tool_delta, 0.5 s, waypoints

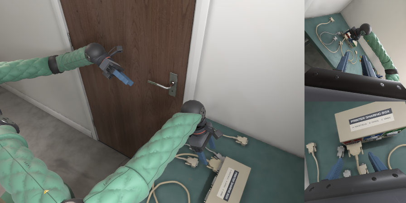R 219 782 499, 38 90 -24, -53 0 -85, 74. L -102 611 733, 73 26 -64, -30 -71 -64, 36. Camera 883, 0 70 71, 100 0 0

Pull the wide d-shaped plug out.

R509501515500500500495 L500500500
